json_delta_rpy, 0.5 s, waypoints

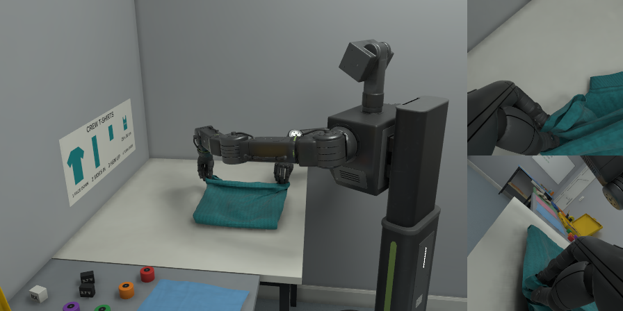R 399 -6 60, -12 33 -94, -33 88 35, 0, tips 12 32 105, 18 41 105, 4 40 106, -11 38 102, -23 39 92. L 655 158 61, -24 20 -95, -72 61 32, 0, tips 12 -30 105, 18 -43 106, 1 -43 106, -10 -38 102, -23 -40 92. Base. Camera -613 1293 775, 66 -67 -34, -72 -70 -3

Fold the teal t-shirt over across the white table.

{"right": {"position": {"x": -0.2, "y": 4.7, "z": -19.8}, "rotation": {"roll": 1.2, "pitch": 0.4, "yaw": 0.7}, "thumb": {"thumb_x": 5.2, "thumb_y": 35.4, "thumb_z": -19.2}, "index": {"index_x": -2.7, "index_y": -20.3, "index_z": -10.2}, "middle": {"middle_x": -0.2, "middle_y": -9.9, "middle_z": -5.6}, "ring": {"ring_x": 0.0, "ring_y": -0.1, "ring_z": 0.0}, "little": {"little_x": 0.1, "little_y": 0.0, "little_z": 0.0}}, "left": {"position": {"x": -4.3, "y": 2.3, "z": -19.4}, "rotation": {"roll": 1.3, "pitch": 1.5, "yaw": 0.1}, "thumb": {"thumb_x": 5.3, "thumb_y": -36.3, "thumb_z": -19.9}, "index": {"index_x": -3.0, "index_y": 21.4, "index_z": -10.8}, "middle": {"middle_x": 3.0, "middle_y": 10.1, "middle_z": -5.6}, "ring": {"ring_x": 0.3, "ring_y": 0.7, "ring_z": 0.5}, "little": {"little_x": -0.6, "little_y": -0.2, "little_z": -0.1}}}
